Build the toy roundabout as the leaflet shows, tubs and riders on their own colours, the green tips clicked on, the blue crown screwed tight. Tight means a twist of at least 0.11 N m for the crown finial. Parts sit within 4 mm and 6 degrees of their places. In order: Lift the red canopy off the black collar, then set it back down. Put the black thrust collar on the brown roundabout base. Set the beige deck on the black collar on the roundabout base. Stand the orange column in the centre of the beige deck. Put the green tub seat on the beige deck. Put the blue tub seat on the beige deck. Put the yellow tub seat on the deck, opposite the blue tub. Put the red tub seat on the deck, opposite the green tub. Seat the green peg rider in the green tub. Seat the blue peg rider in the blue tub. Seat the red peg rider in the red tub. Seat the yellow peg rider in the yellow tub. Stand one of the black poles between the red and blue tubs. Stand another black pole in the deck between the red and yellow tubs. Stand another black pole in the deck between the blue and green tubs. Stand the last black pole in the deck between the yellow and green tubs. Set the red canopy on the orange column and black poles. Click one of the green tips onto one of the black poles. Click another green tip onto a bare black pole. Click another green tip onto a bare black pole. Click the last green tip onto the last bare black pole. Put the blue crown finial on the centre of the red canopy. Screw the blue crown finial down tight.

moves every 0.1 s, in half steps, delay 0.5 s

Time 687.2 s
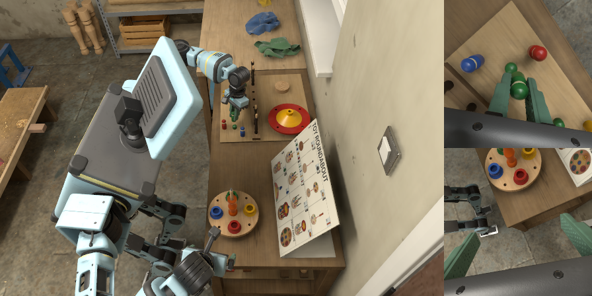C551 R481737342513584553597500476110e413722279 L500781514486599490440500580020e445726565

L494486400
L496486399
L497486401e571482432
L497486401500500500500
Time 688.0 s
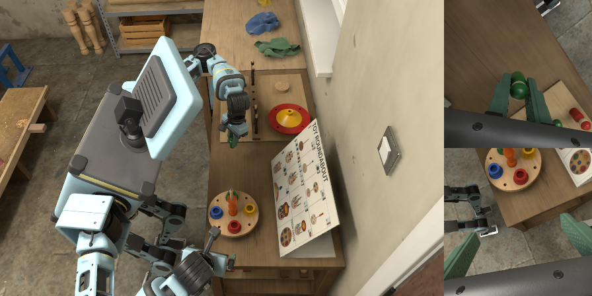C551 R481737342513584552597500476110e413722279 L497774469486598490440500580020e475721546

L496492399
L496500403
L495510413
L497518438
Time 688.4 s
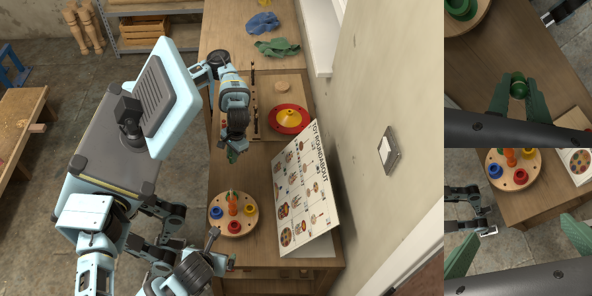C551 R481737342513584552597500476110e413721279 L496771449486598490440500580020e490718529

L499526465
L500520486
hold
hold
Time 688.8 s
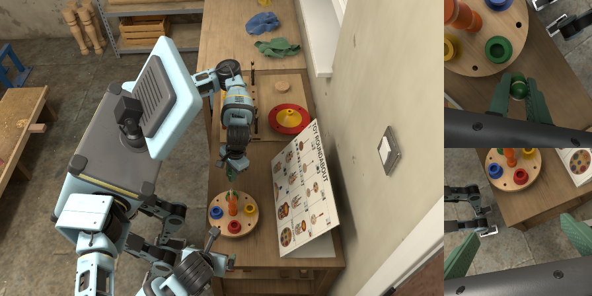C551 R481737342513584552597500476110e413721279 L495769425486598490440499580020e498715508

hold
hold
L500506500e500498500
L502512499e501502497
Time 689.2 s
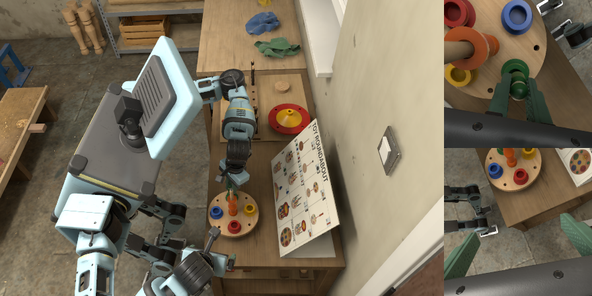C551 R481737342513584552597500476110e413721279 L495774415486598490440500580020e501718499

L502512499e501504497
L502512499e501504497
L500512500
L500514500
L500514500
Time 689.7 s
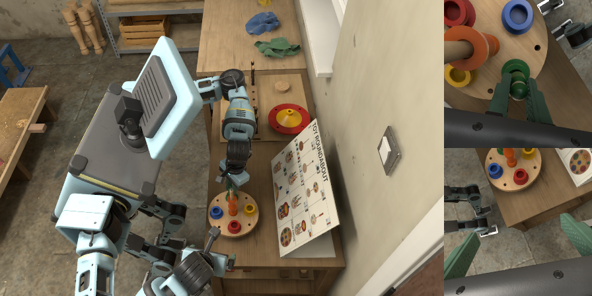C551 R481737342513584553597500476110e413722278 L495775415486598490440500580020e501718499

L500514500
L500510500
hold
hold
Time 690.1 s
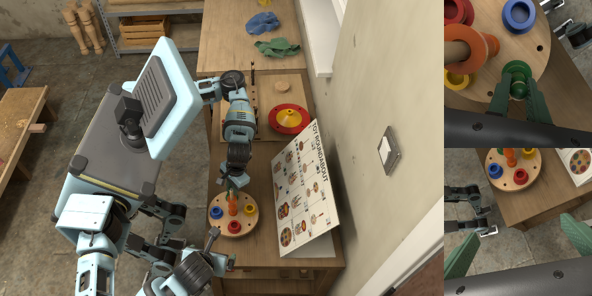C551 R481737342513584553597500476110e413722279 L495777415486598489440500580020e501719498

hold
L500500500501500502520
hold
hold
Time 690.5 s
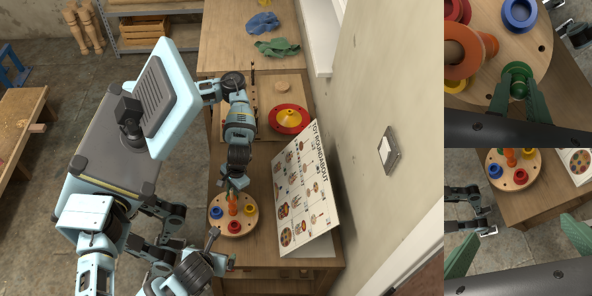C551 R481737342513584553597500476110e413722279 L495780415486598490440500580020e501721498

hold
L500496500
L500480500
L500464500
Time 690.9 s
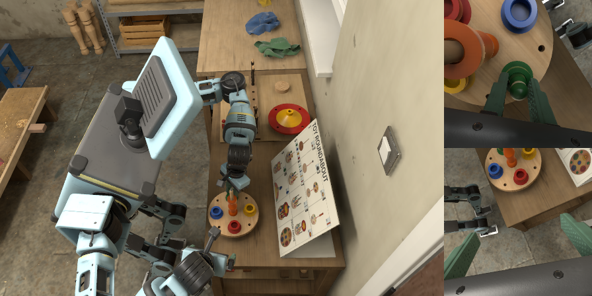C551 R481737342513584553597500476110e413722279 L495780415485598490440499580034e501721498

L501454502
L500450504
L504454518500502500500e494470518
L507462538502506499500
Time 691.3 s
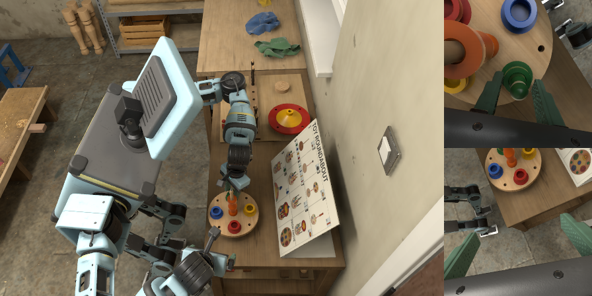C551 R481737342513584553597500476110e413722279 L495779415485598490440499580040e501721498

L509474567502514496500
L512486591501522494500
L515498604502528496500e471504586
L516506605504530495500e466504585
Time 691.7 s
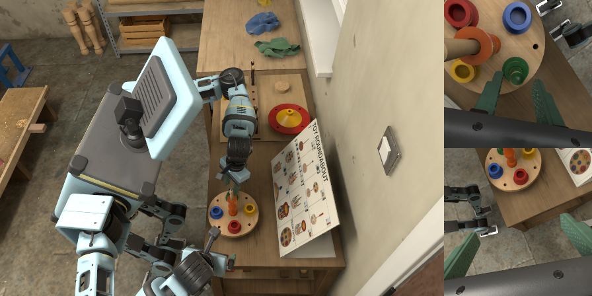C551 R481737342513584553597500476110e413722279 L495770415486598490440499580040e501716499

L518510604503530493500e460508584
L516512605503528493500
L516512605503528493500
L516512605503530493500
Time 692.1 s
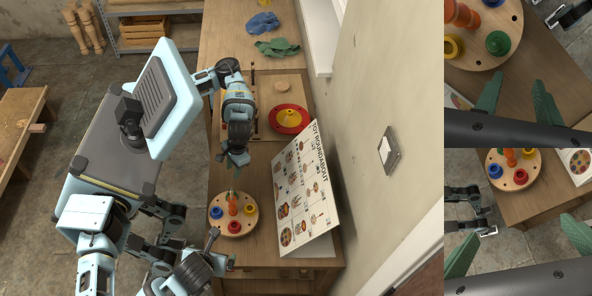C551 R481737342513584553597500476110e413722278 L498764432487599492451500587040e497713511

L517512603501530494500e440512573
L517514603501530494500e435510566
L518516604501530494500e432514561
L517520603501528494500
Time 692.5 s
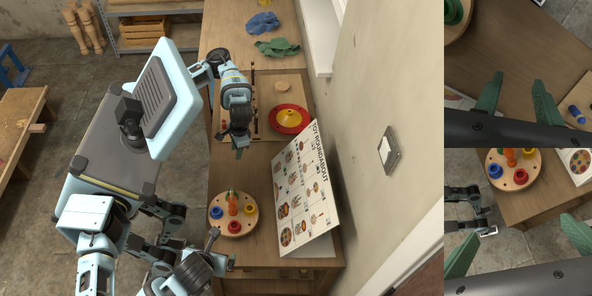C551 R481737342513584553597500476110e413722278 L502766456491600497471500596040e488716530

L515526596500526493500
L514532586499522494500
L509536560501514497500
L507534533502508499500
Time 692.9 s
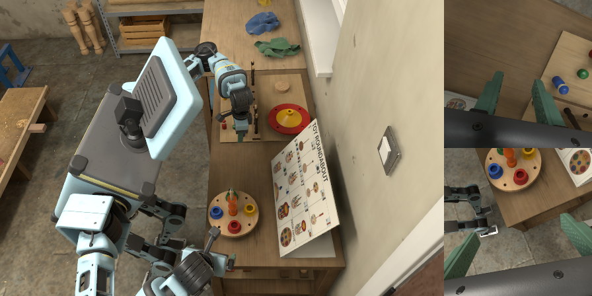C551 R481737342513584553597500476110e413722278 L506769479495600499494500600040e475719547

L503520512
L500506504
hold
hold
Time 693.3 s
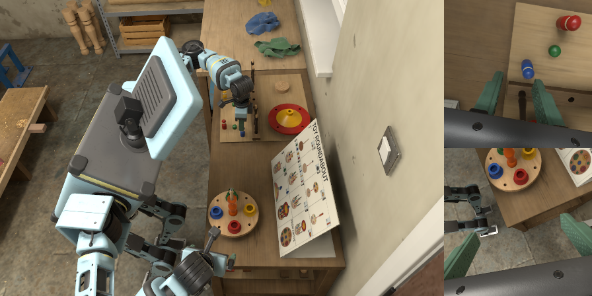C551 R481737342513584553597500476110e413722278 L509775499499600499512501599040e460723558

L499518498
L499538498
L499548498
L499548498
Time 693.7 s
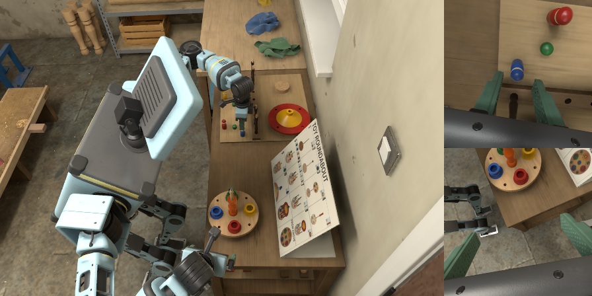C551 R481737342513584553597500476110e413722278 L510779502500600500514500599040e458725559

L500538500
L500526500
L500512500
hold
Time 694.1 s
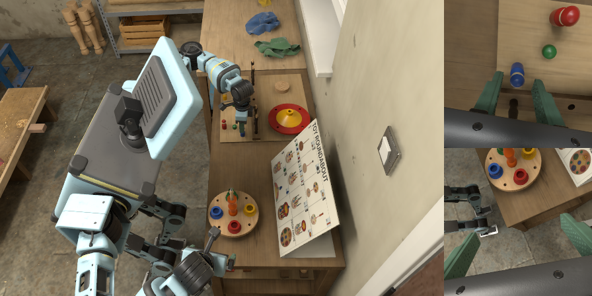C551 R481737342513584553597500476110e413722279 L510784502499600500514500599040e458726559

L500500500
L500500500500500500460
hold
hold
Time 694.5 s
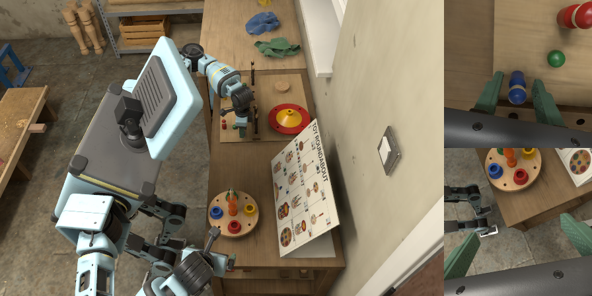C551 R481737342513584553597500476110e413722279 L509792502499600500514500599040e458728559

hold
hold
hold
hold
hold
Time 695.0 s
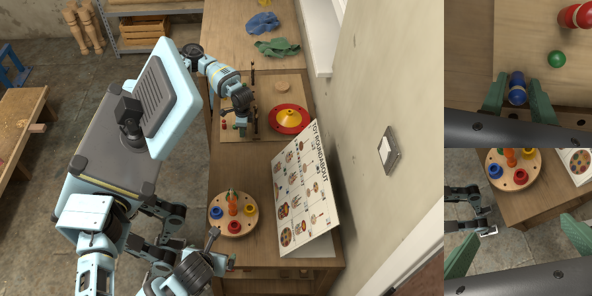C551 R481737342513584553597500476110e413722279 L509792502499600500514500599023e458728559

L498480497
L497458488500498500500e501484502
L491448463500494500500e518480491
L483448435500490500500
L476452416500484500500
L475460407500480500500
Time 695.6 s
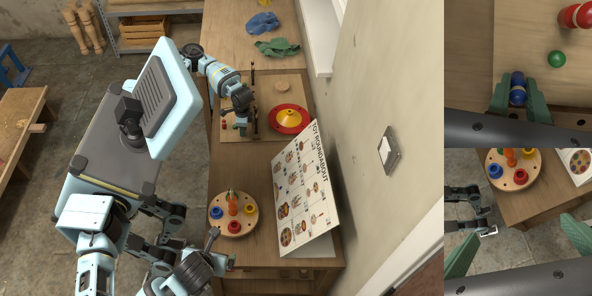C551 R481737342513584553597500476110e413722279 L509792502499600500514500599020e458728559

L473466404501478502500
L473468401500478500500e569476440
L473470401500478500500e568472432
L472470402500478500500e564474429
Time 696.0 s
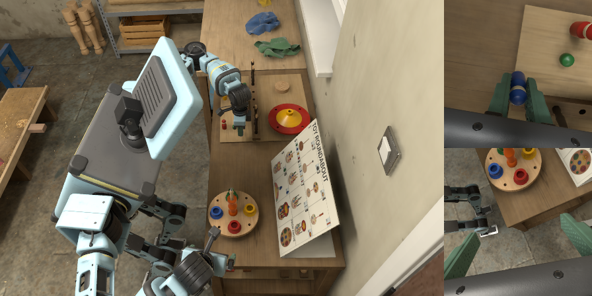C551 R481737342513584553597500476110e413722278 L507780491500600500508500600020e462725557

L473472401498478501500e563476420
L473470401498478501500e555470411
L473470401500478500500
L473470401500478500500
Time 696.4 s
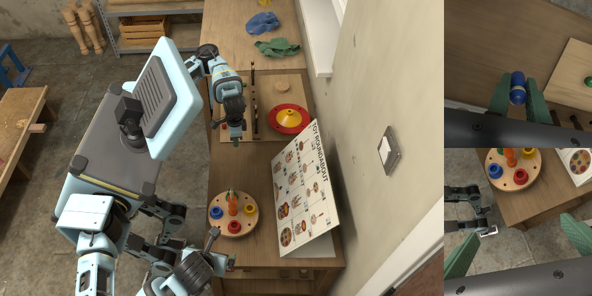C551 R481737342513584552597500476110e413722278 L501772470501600500492500600020e476721546

L473472401498478501500
L473472401498478501500e526468399
L472476399500478500500
L472482399499478498500
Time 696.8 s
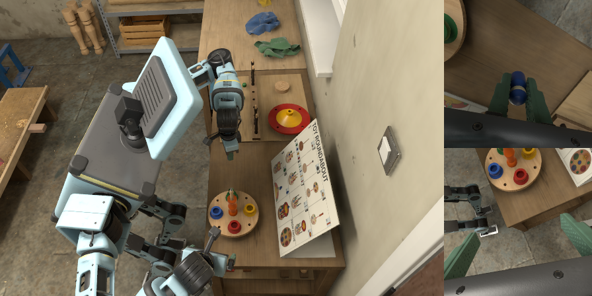C551 R481737342513584552597500476110e413722278 L494766448500600500475500597020e490715528

L472498399499478498500
L474518405500478500500e501494400
L478546424498482501500
L486566447497486499500
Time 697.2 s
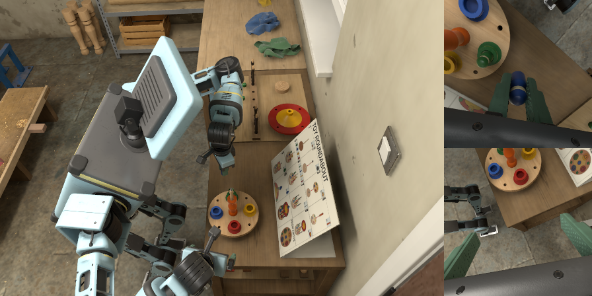C551 R481736342513584552597500476110e413722278 L488760426500600500459500591020e498708505

L493566474498492501500
L496552490500496500500
L499528498
hold
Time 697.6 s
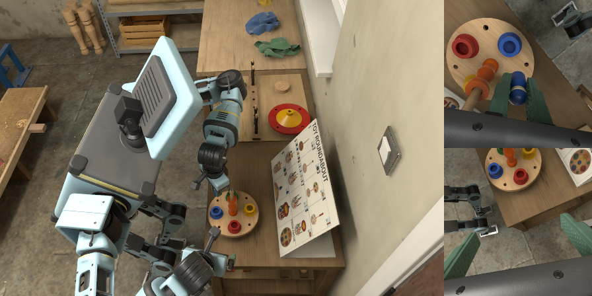C551 R481737342513584552597500476110e413722279 L482761404500600501444499583020e499705482

hold
hold
hold
L500506500498500501500
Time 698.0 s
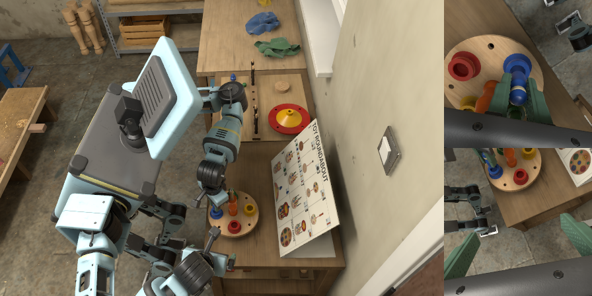C551 R481737342513584552597500476110e413722279 L480774399500600500440500580020e500712474

L500514500
L502514499
L502512499
L500512500
L498512501
L500514500e500498500
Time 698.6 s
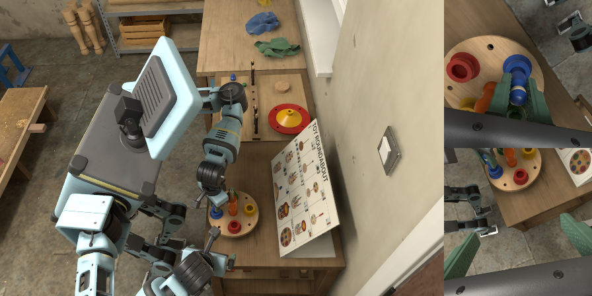C551 R481737342513584553597500476110e413722279 L480775399500600500440500580020e500713474

L500516500
hold
hold
hold
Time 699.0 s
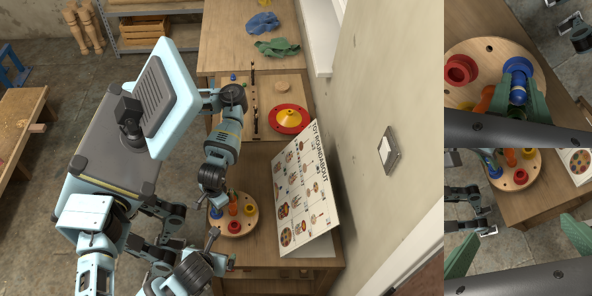C551 R481737342513584553597500476110e413722278 L480778399500600499440500580020e501715474

L500500500500500500520
hold
hold
hold
